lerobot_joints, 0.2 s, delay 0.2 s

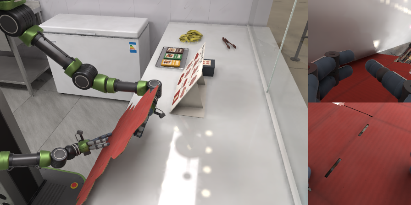R joints -33 -11 83 106 -28 -55, 487 80 822, 88 42 22, 27 -82 50, 126, tips 0 -75 146, 12 74 147, -12 75 147. L joints 4 39 50 86 -92 110, 656 52 915, -21 -73 -65, 30 -68 67, 15, tips 0 16 145, 12 -16 147, -12 -16 147. Torso joints 586. Base. Camera 905 -690 1661, -19 78 -60, 98 22 -1
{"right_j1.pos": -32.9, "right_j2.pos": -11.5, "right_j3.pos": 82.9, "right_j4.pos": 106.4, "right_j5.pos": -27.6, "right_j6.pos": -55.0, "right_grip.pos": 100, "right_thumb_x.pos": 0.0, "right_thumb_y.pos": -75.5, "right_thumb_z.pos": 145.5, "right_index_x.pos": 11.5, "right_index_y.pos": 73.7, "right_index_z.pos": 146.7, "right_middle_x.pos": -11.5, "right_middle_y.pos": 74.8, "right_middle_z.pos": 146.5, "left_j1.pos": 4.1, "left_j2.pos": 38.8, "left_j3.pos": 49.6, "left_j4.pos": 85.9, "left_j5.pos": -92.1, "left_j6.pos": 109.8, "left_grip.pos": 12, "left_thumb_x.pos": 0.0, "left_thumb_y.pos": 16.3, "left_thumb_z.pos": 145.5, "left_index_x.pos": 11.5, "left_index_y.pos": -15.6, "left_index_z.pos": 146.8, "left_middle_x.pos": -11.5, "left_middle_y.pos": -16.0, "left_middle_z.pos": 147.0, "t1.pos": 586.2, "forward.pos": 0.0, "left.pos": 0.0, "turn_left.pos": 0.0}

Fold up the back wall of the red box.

{"right_j1.pos": -32.5, "right_j2.pos": -11.7, "right_j3.pos": 85.8, "right_j4.pos": 92.2, "right_j5.pos": -26.3, "right_j6.pos": -36.8, "right_grip.pos": 93, "right_thumb_x.pos": 0.0, "right_thumb_y.pos": -75.9, "right_thumb_z.pos": 145.0, "right_index_x.pos": 11.5, "right_index_y.pos": 73.6, "right_index_z.pos": 146.8, "right_middle_x.pos": -11.5, "right_middle_y.pos": 62.1, "right_middle_z.pos": 150.5, "left_j1.pos": 4.1, "left_j2.pos": 38.0, "left_j3.pos": 51.3, "left_j4.pos": 85.9, "left_j5.pos": -92.2, "left_j6.pos": 110.8, "left_grip.pos": 12, "left_thumb_x.pos": 0.0, "left_thumb_y.pos": 16.2, "left_thumb_z.pos": 145.4, "left_index_x.pos": 11.5, "left_index_y.pos": -15.5, "left_index_z.pos": 147.0, "left_middle_x.pos": -11.5, "left_middle_y.pos": -15.7, "left_middle_z.pos": 146.9, "t1.pos": 585.4, "forward.pos": 0.0, "left.pos": 0.1, "turn_left.pos": 0.0}
